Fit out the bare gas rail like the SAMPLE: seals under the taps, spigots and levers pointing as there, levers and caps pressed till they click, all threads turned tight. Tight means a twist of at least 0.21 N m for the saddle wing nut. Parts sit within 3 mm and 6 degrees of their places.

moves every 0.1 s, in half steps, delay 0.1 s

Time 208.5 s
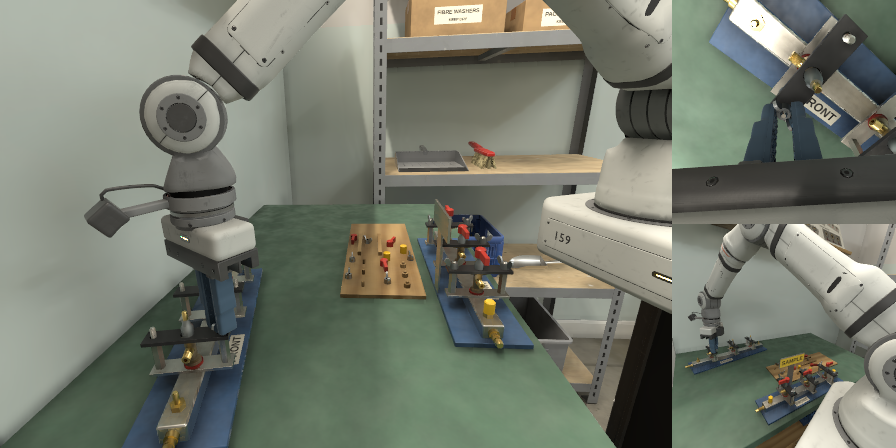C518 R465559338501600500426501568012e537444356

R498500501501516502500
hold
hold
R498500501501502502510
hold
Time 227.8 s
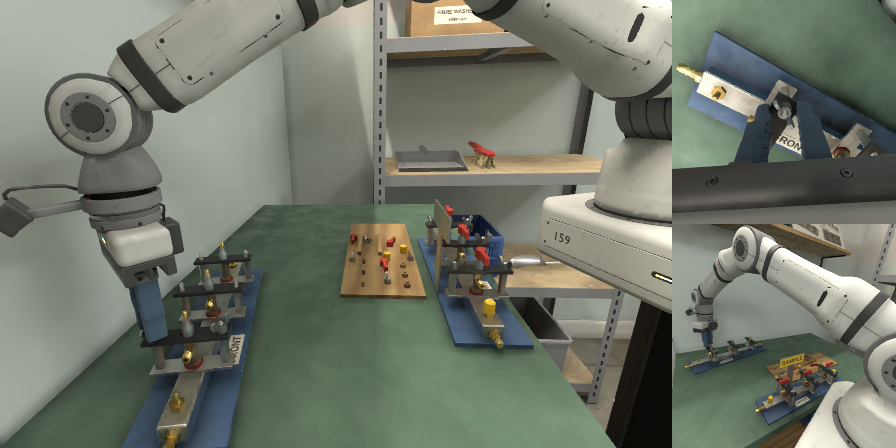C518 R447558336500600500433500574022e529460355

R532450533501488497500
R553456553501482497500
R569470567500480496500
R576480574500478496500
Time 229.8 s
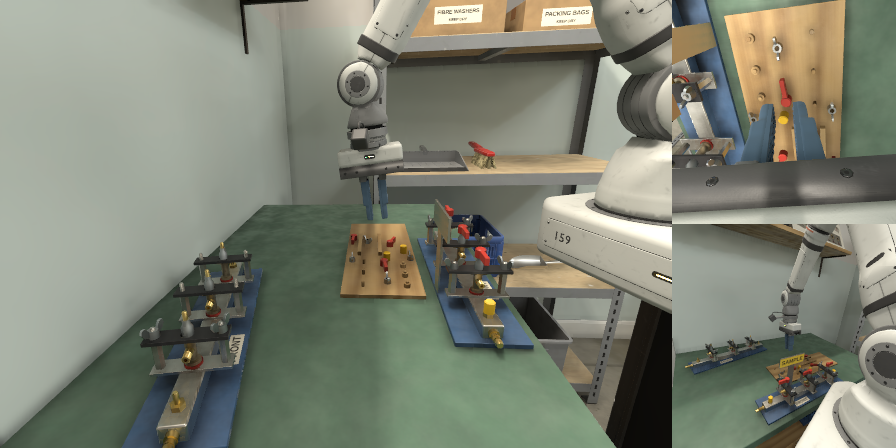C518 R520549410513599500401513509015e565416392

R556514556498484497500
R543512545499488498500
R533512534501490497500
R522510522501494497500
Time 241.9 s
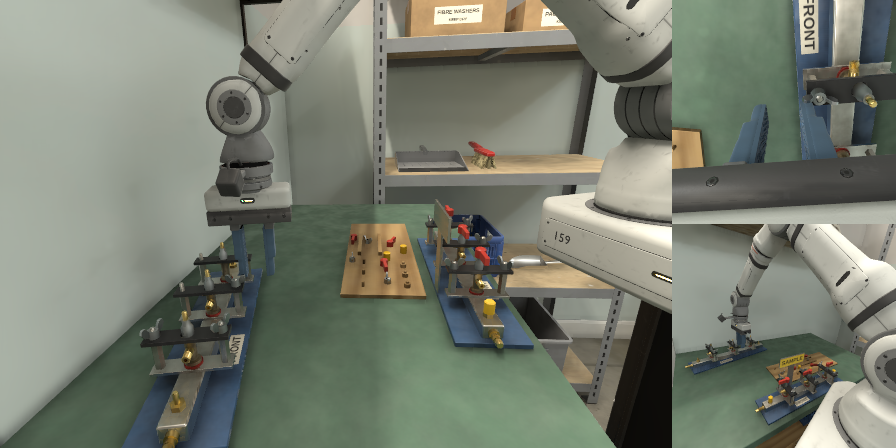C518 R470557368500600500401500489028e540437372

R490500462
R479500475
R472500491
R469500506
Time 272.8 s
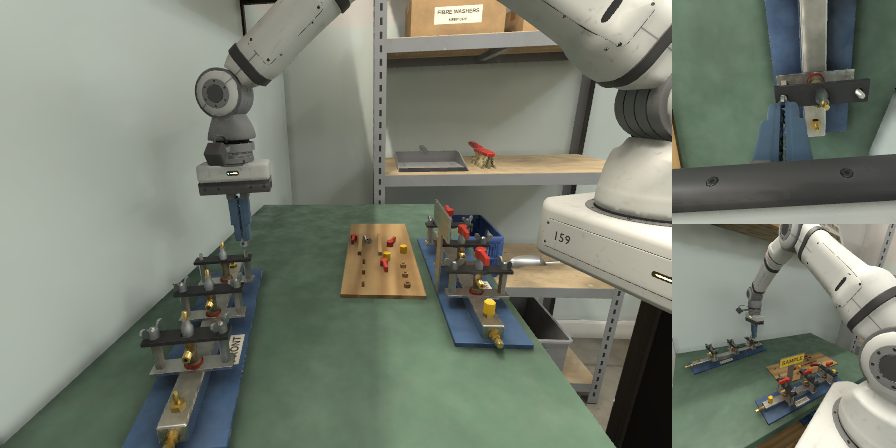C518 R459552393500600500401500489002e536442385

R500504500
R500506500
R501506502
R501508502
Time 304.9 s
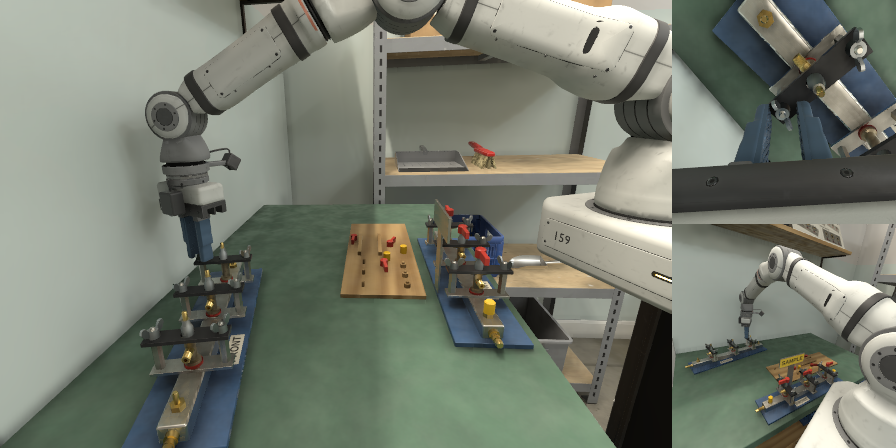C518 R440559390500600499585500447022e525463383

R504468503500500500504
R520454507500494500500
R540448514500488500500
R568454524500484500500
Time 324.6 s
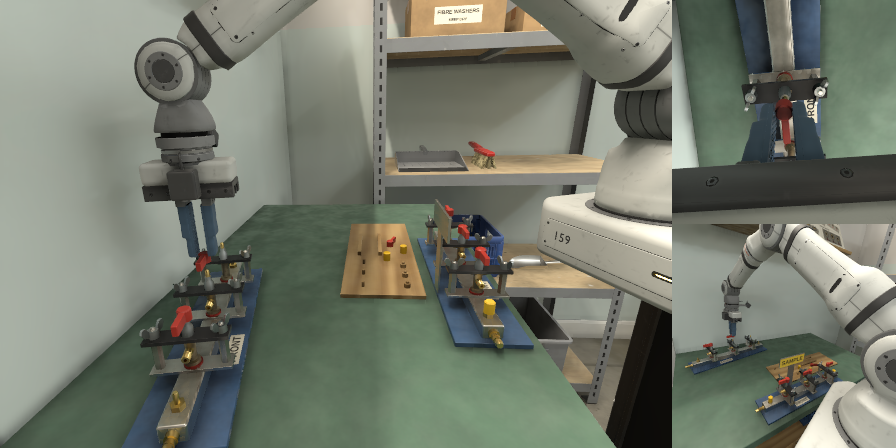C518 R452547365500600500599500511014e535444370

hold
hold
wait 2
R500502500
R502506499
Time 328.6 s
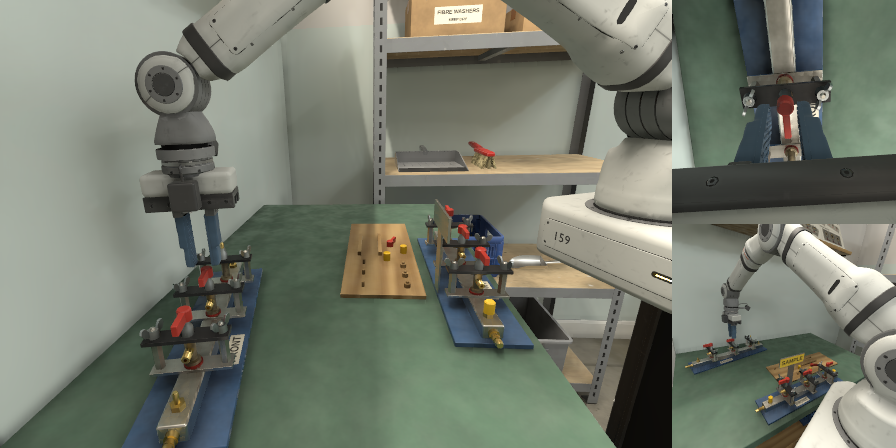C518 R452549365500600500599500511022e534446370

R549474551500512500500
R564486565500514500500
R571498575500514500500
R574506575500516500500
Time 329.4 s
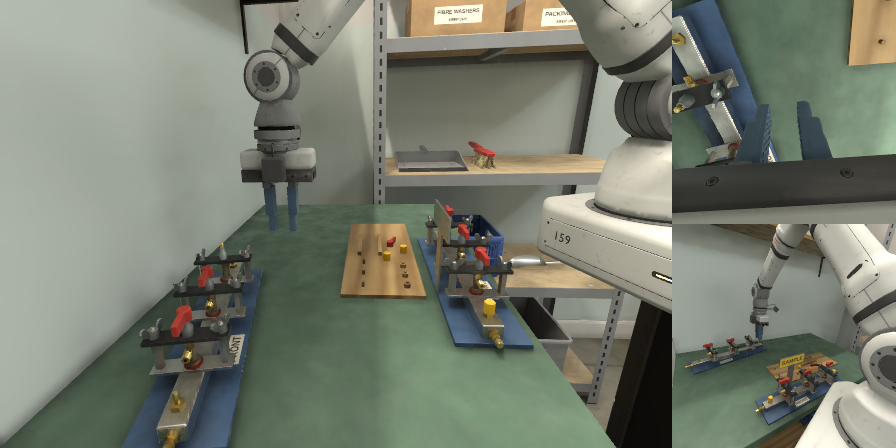C518 R479548392499600500600501491022e548428383

R573516574501516497500
R571518575499516498500
R571520575500514500500
R573520574502514499500
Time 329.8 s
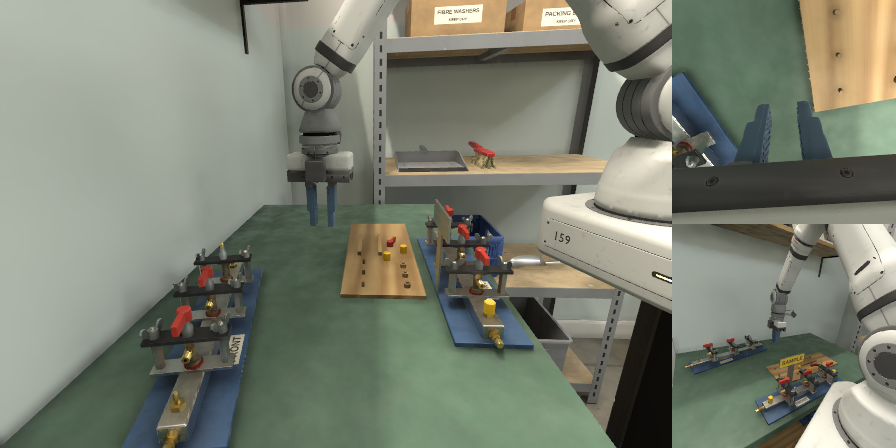C518 R495552408499600499598500479022e555423391

R573522574502516499500
R571524575500516500500
R571524575500516500500
R572524572502516499500
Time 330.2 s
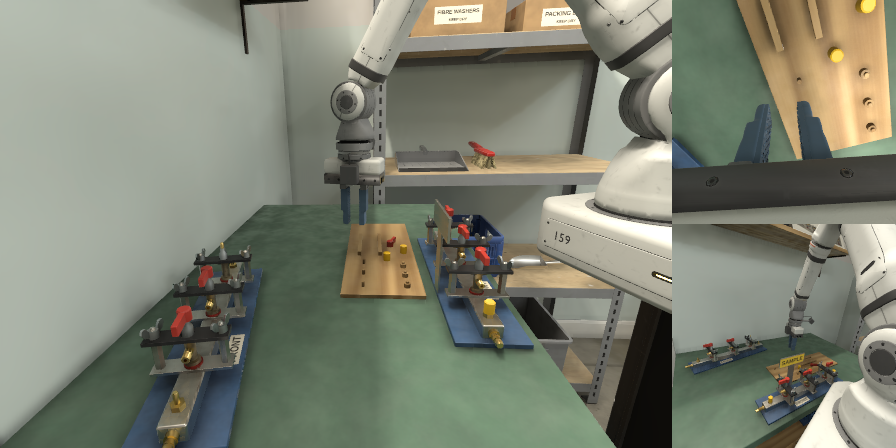C518 R510557424499600499595500468022e560422401

R569526569502514499500
R559526561500512500500
R549524551500512500500
R539520540502510499500
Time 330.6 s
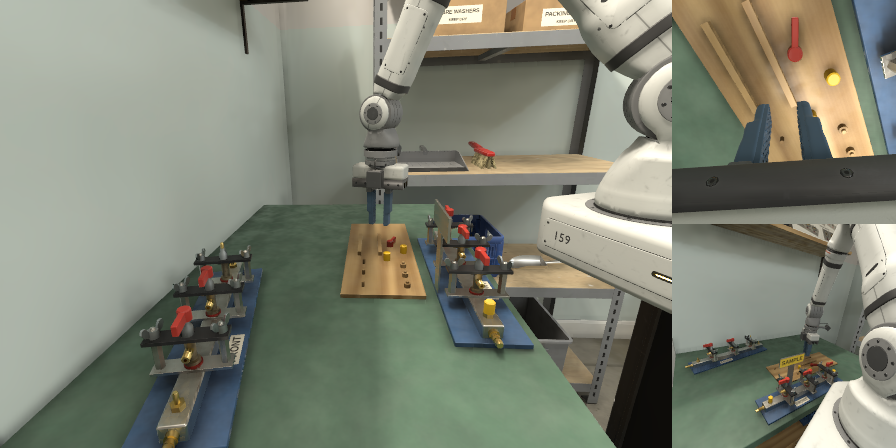C518 R524562438499600499591501458022e564423411

R528518530502506499500
R517514518500504500500
R510510510
R505506504
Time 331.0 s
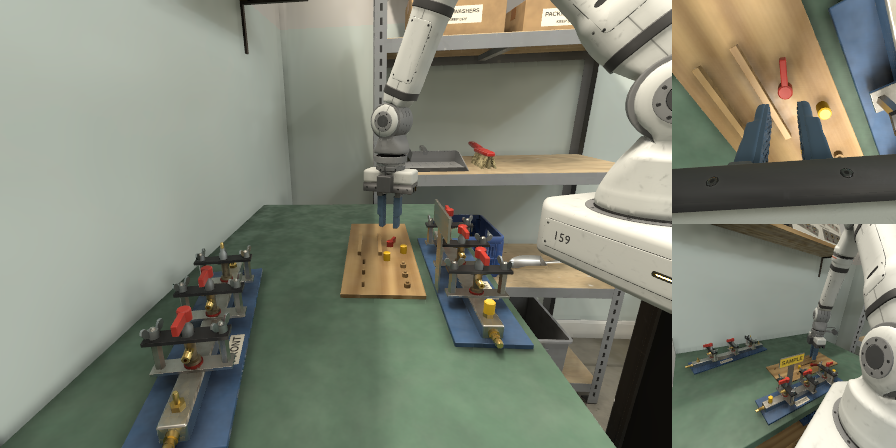C518 R529566443499600500589501454022e565424416

hold
hold
R500500500
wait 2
R500506500
R500514500
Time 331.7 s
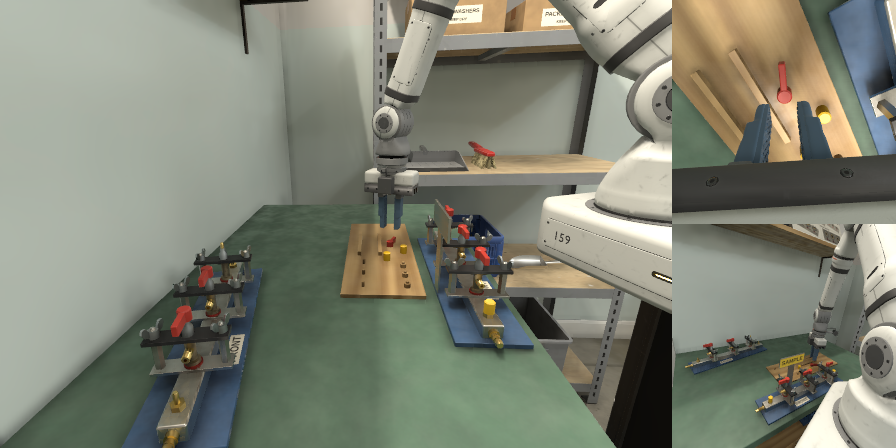C518 R530566444499600500589501454022e565425417

R500522500
R500526500
R500526500
R500524500
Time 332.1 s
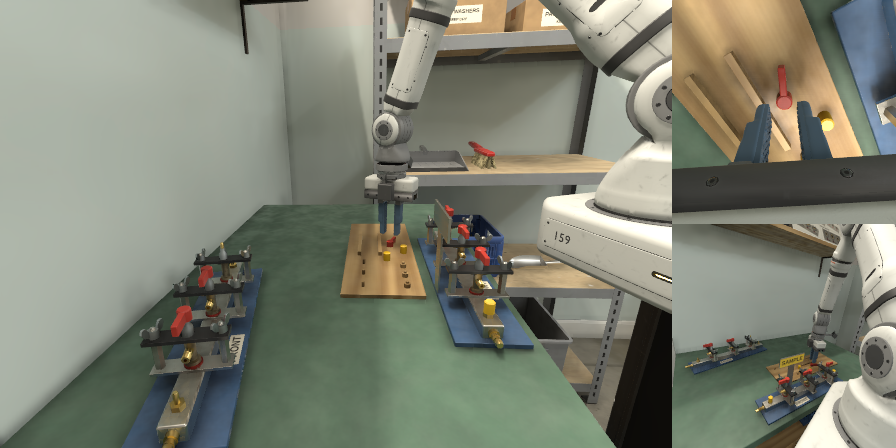C518 R530571444499600500589501454022e562428419

R498518501
R500512500
R502508499
hold
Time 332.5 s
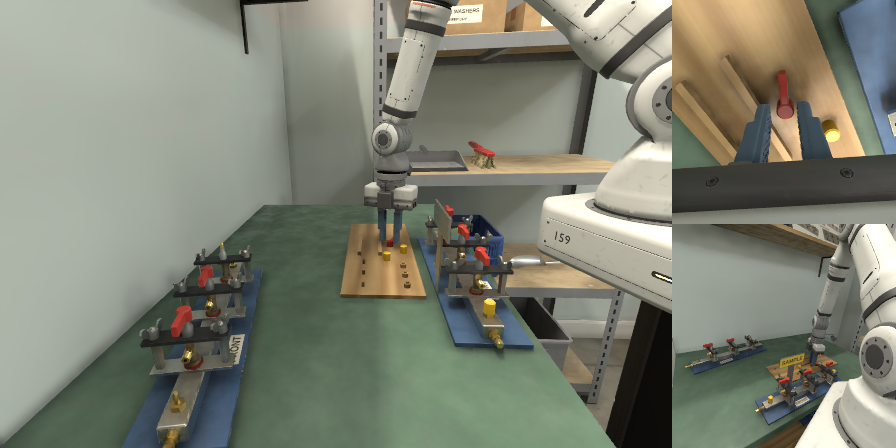C518 R530575444499600500589501454022e560431421

hold
R500500500501500497478
hold
R500500500500502500500
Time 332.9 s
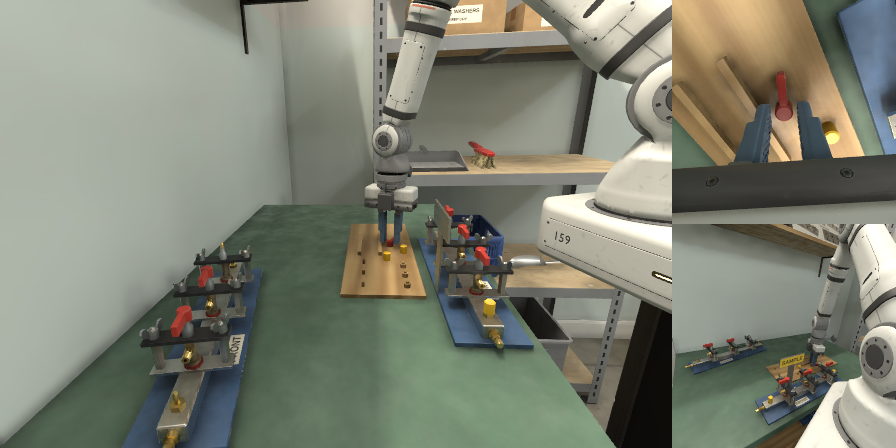C518 R530575444500600500589500454021e560431421

hold
hold
hold
R498486501500498500500
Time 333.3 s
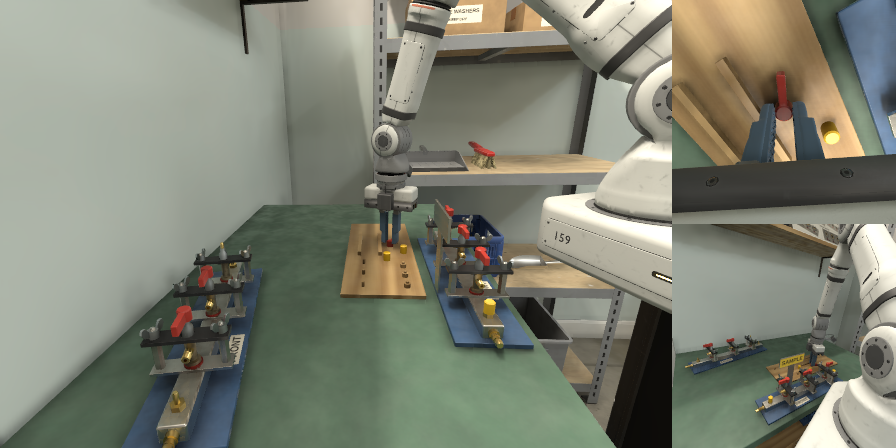C518 R530575444500600500589500454015e560431421

R495470498
R481456486500494500500
R459454472500488500500
R438456459500484500500
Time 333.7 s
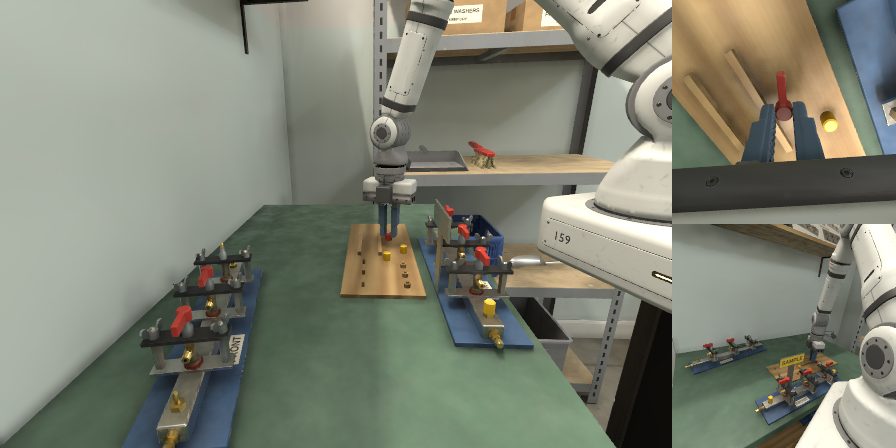C518 R528570443500600500590500456015e562427418

R425458452500484500500
R421462448500484500500
R418466447498482501500
R417470446498482501500
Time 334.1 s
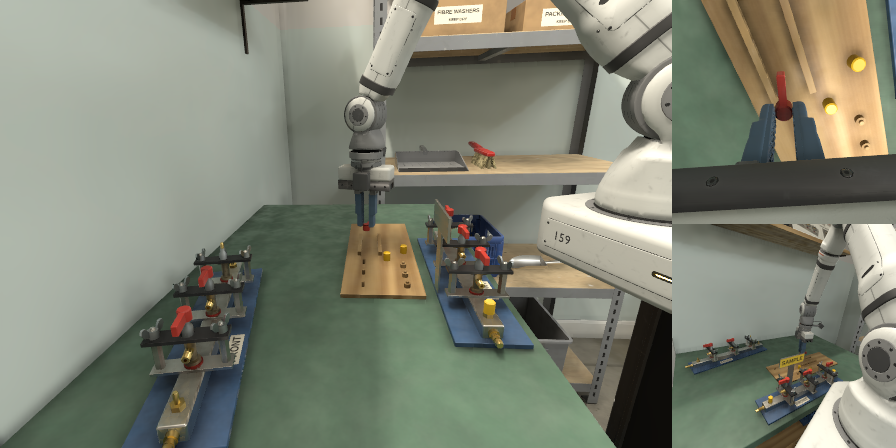C518 R513561433500600501594500466015e559425408

R415472447500484500500
R417476446500484500500
R417476446498482501500
R415476447498482501500
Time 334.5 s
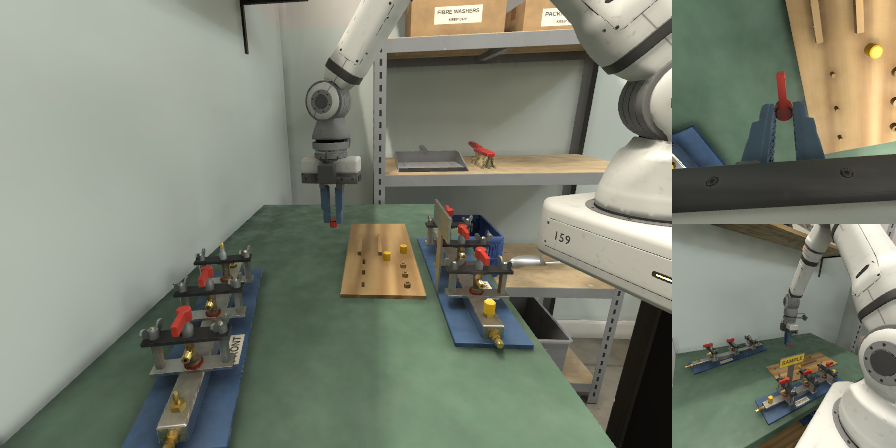C518 R495555422500600500598500479015e554426400

R414478445500482500500
R414482445500482500500
R414482445501484502500
R414482445499484503500
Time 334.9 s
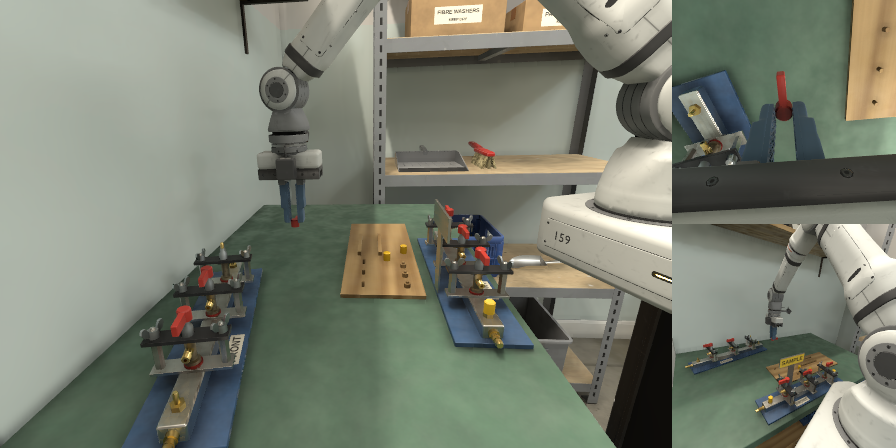C518 R477550410501600500600499492015e546431393

R417486446498482501500
R424490451500484500500
R434494456500488500500
R449496467498490501500
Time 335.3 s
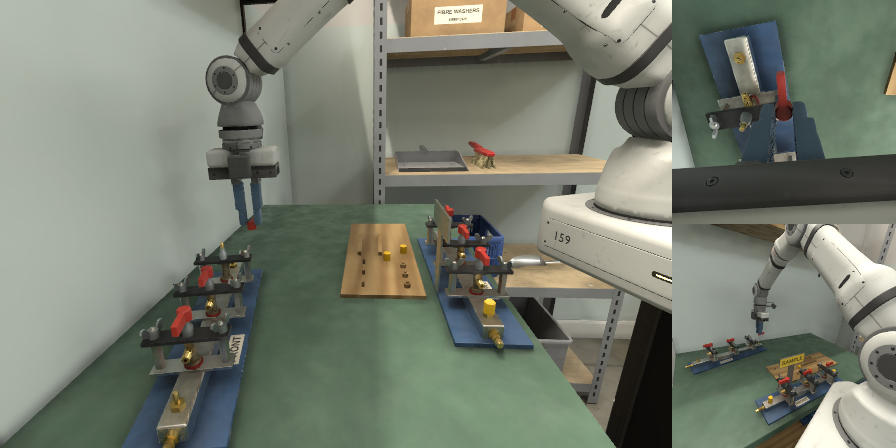C518 R459547398500600500600500505015e538440387

R460500474499492503500
R472504483501494502500
R482506489500496500500
R493504495
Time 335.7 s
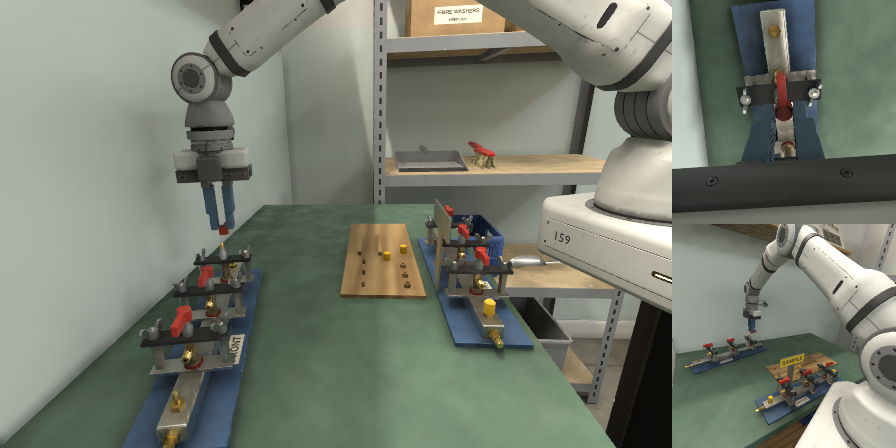C518 R450547393500600500599500511015e534447384

R497502499
hold
hold
hold
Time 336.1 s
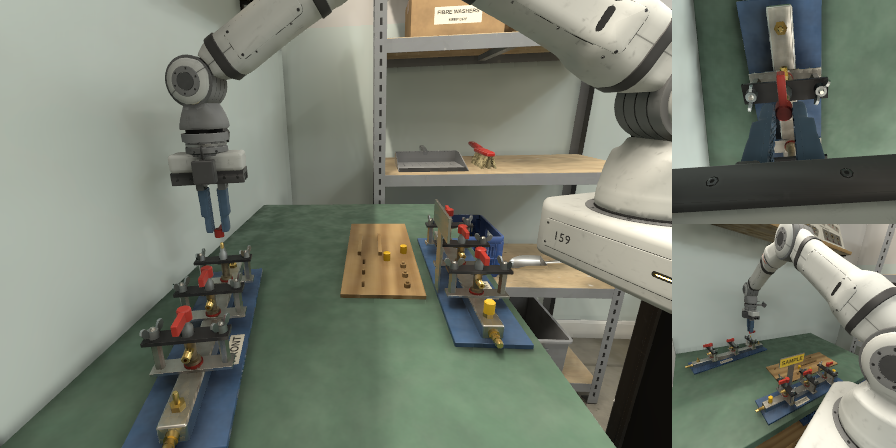C518 R449548392500600500599500511015e533448384

R503502501
R503506501500498500500
R502508499
R502508499
R502508499
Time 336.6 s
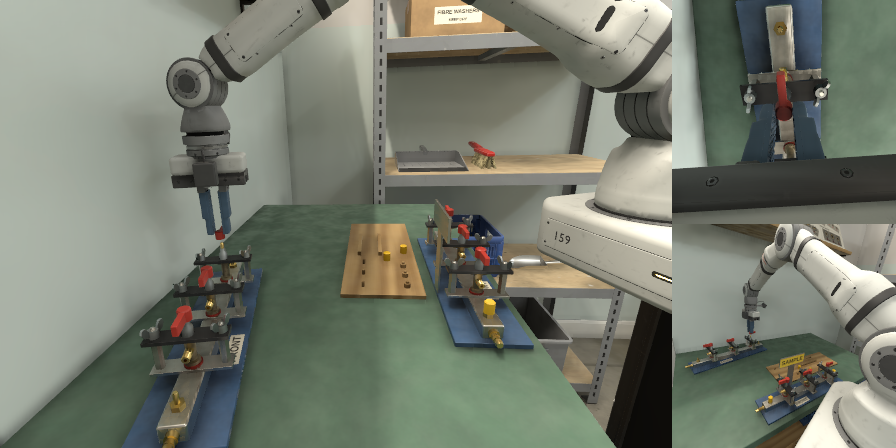C518 R449549392500600500599500512015e532448384

R500508500
R500510500
R500510500
R500510500
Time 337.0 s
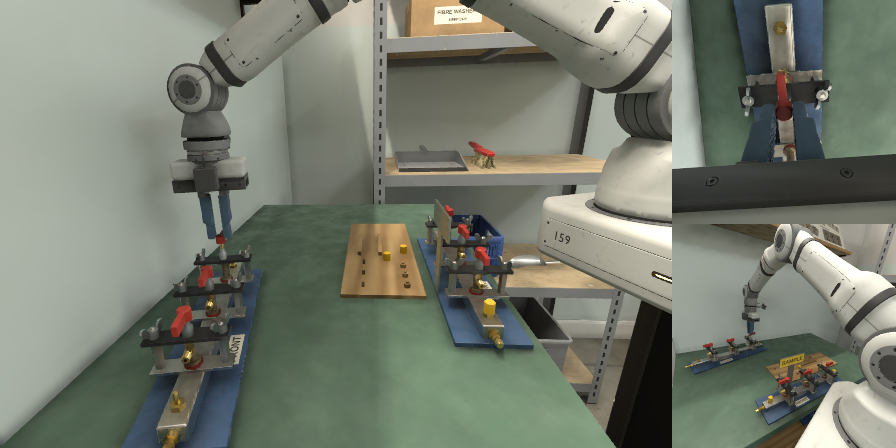C518 R449551392500600500599500512015e532449384

R500510500
R500510500
R500510500
R500512500
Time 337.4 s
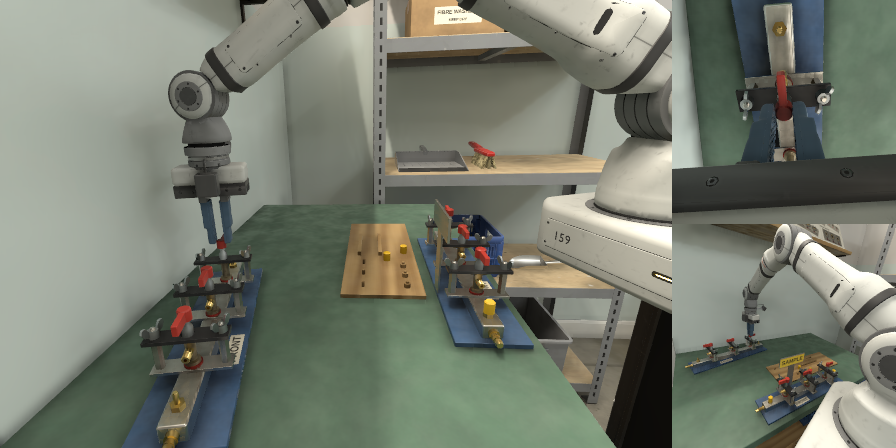C518 R449553392500600500599500512015e531450384

R500516500
R500520500
R500524500
R497500499
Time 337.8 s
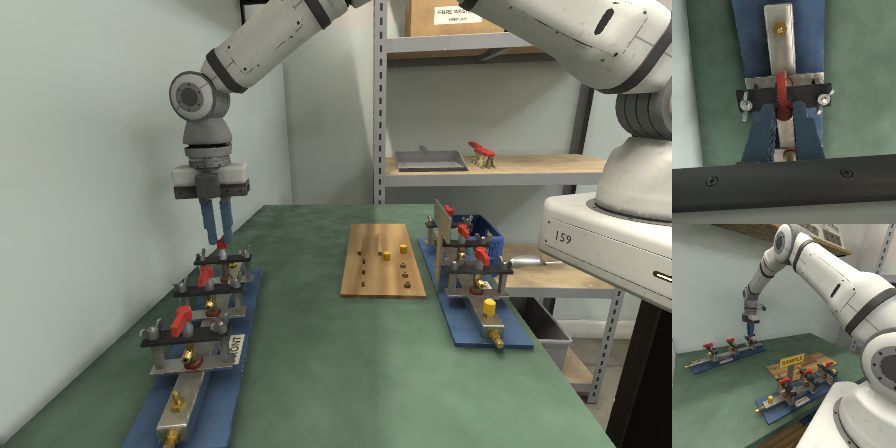C518 R449553392500600500599500512015e531450384

hold
hold
hold
hold
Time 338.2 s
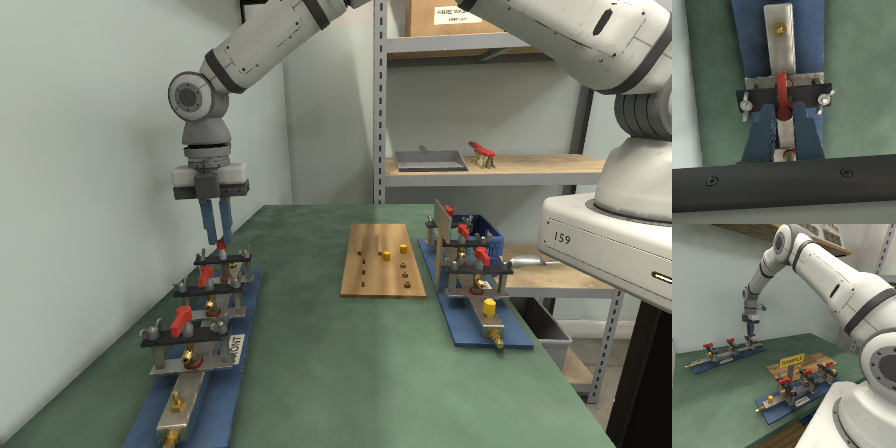C518 R449553392500600500599500512015e531450384

R498498501
R498494501
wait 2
R500500500
hold
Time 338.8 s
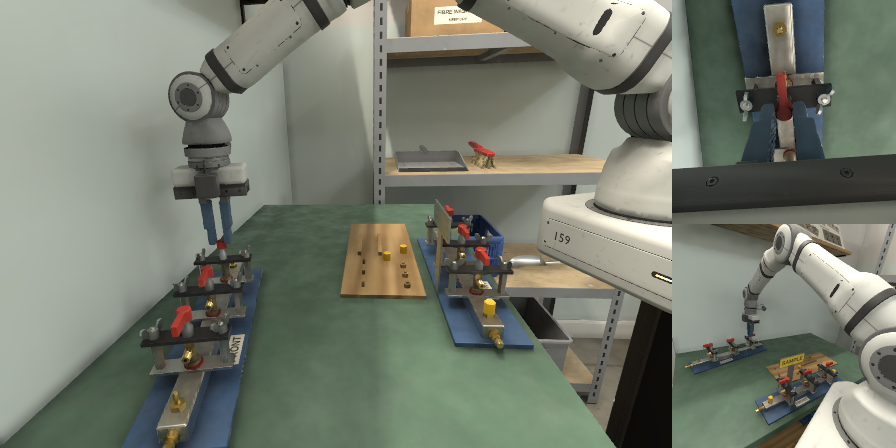C518 R449553392500600500599500512015e531450384

hold
hold
R500500500500500500510
R500500500500500500507
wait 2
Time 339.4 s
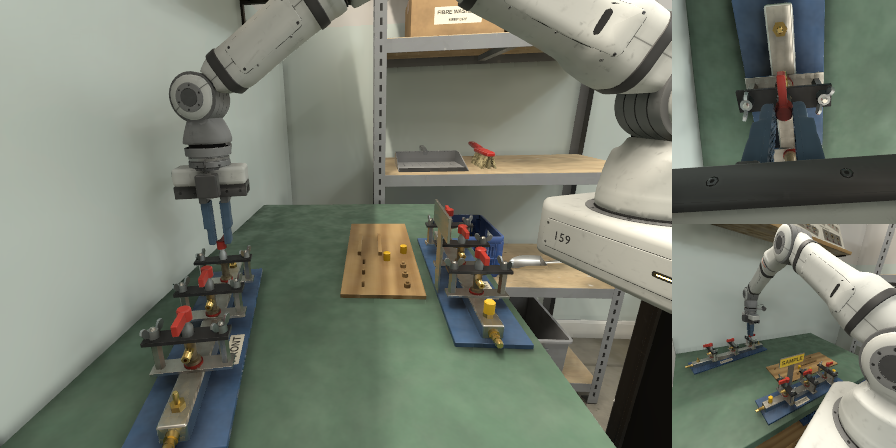C518 R449553392500600500599500512018e531450384

R501492502
R503476501500498500500
R515468506500494500503
R545478519500484500500
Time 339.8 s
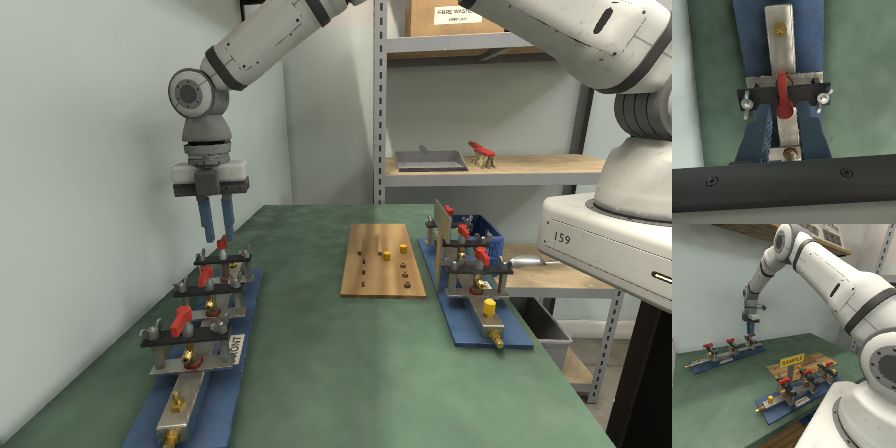C518 R449551392500600500599500513022e532449384

R570490532500474500500
R590502539500468500500
R600508543500464500500
R604512543500464500500
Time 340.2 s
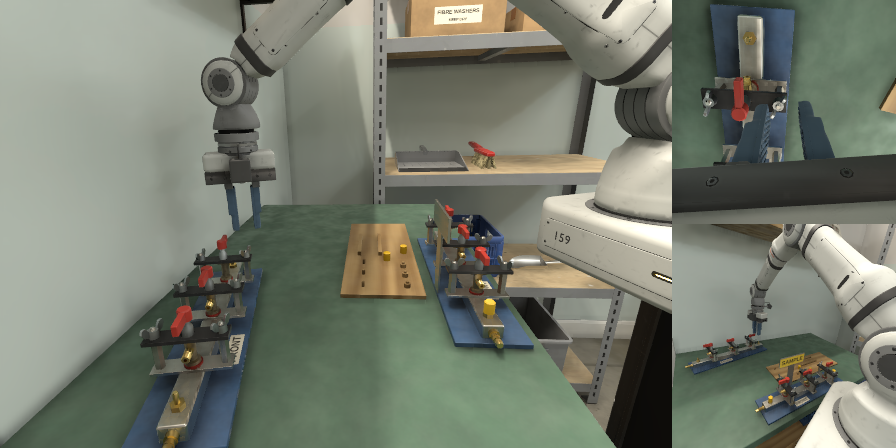C518 R463549398500600500596501529025e540438387

R602512544500464500500
R602516544502464499500
R601518545502464499500
R601518542501464497500
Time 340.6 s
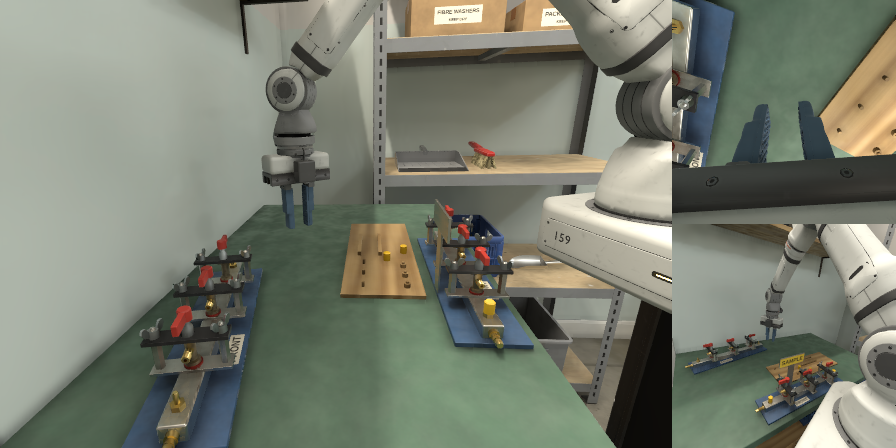C518 R485552407499600500584501554025e550427392

R601518542499462498500
R600522543500462500500
R594524541502466499500
R584522536502470499500
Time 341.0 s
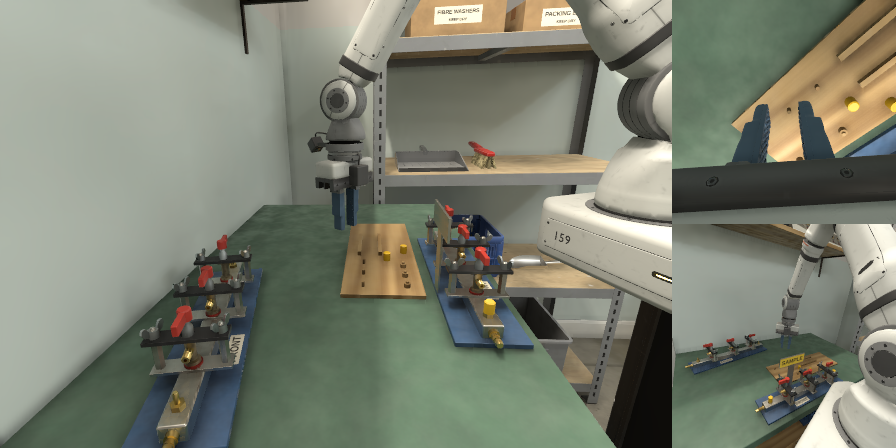C518 R506556416499600500566501575025e558422398

R569522530502474499500
R554520523500480500500
R539516517499484498500
R526514510501490497500
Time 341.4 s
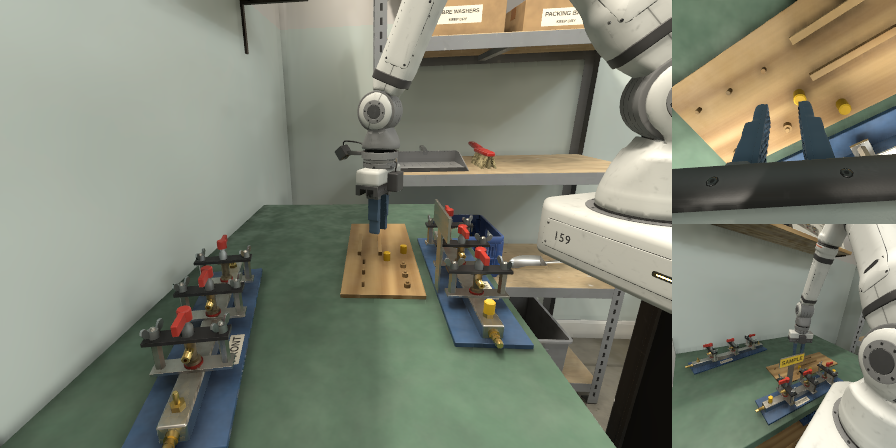C518 R521561422499600500551501586025e563420403

R515512506502494499500
R506508503500496500500
hold
hold
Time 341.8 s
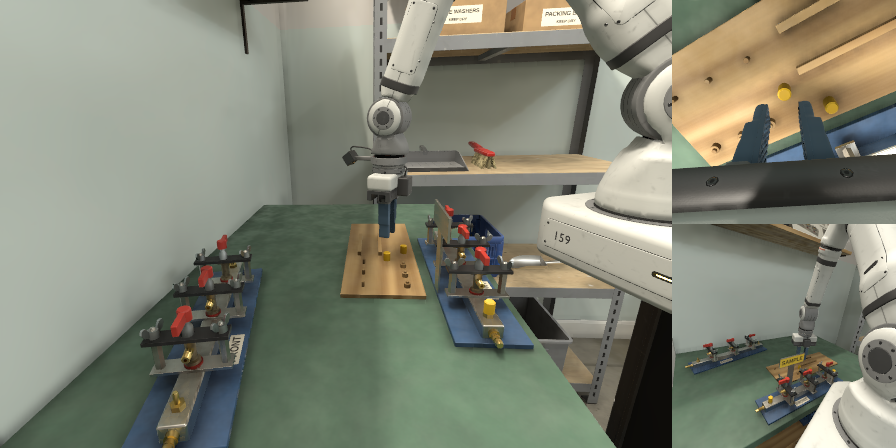C518 R525563424499600500545500589025e563421405

hold
R499510498
R500520500
R500532500
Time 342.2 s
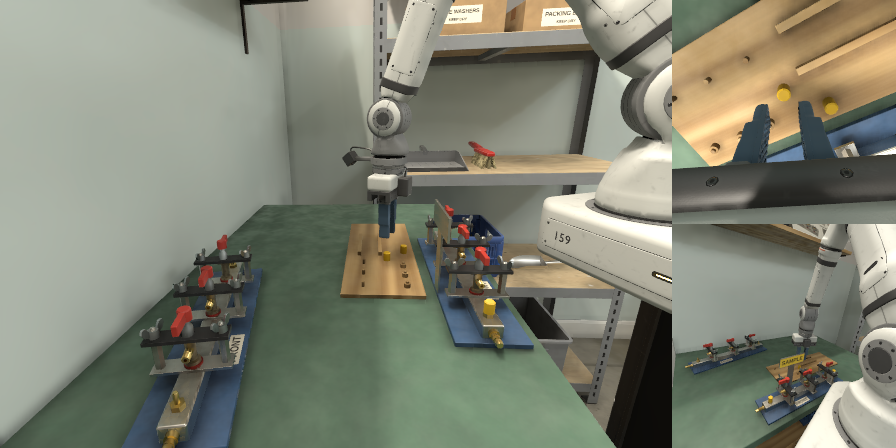C518 R525564424499600500545500589025e562421405

R498538501
R500538500
R500532500
R500524500
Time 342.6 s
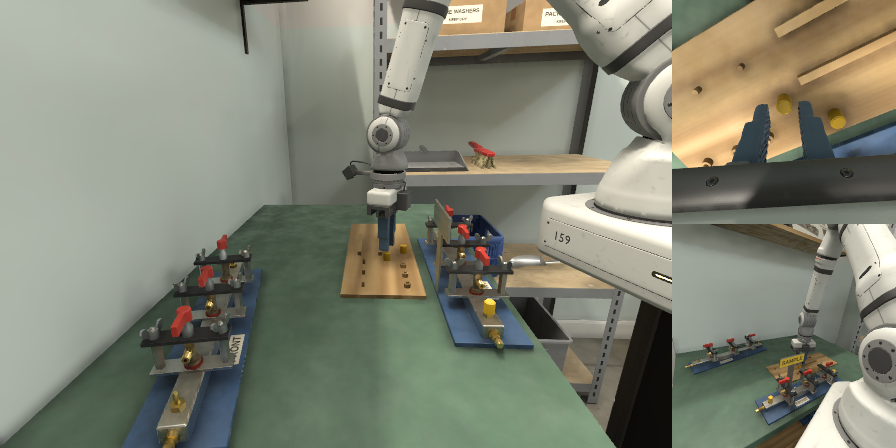C518 R525572424500600500545500589025e557427408

R500518500
R500510500
R500506500
hold
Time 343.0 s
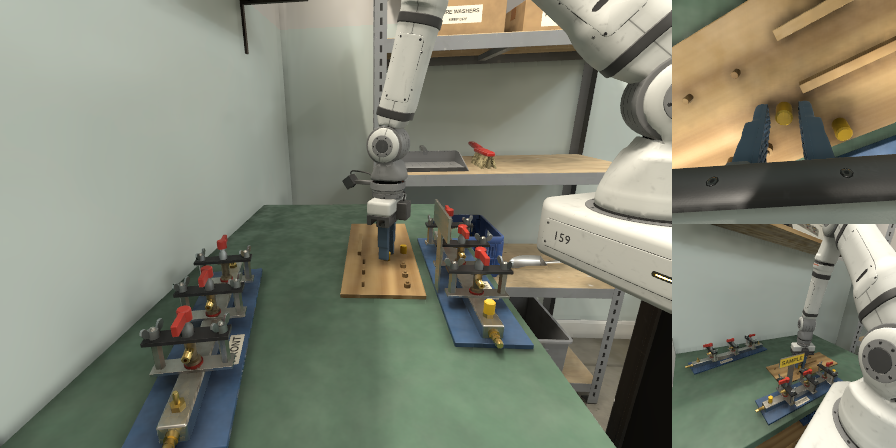C518 R525576424500600500545500589025e554429409

hold
R500500500500500500475
hold
hold
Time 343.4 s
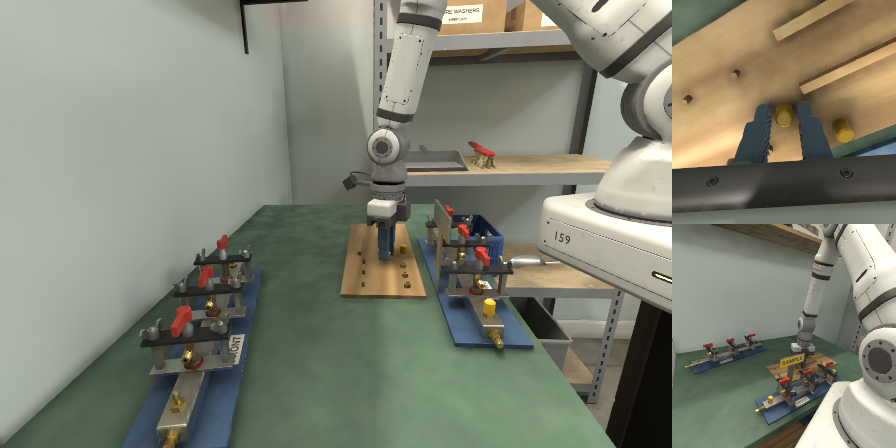C518 R525576424500600500545500589018e554430409

hold
hold
hold
R500484500
R500464500
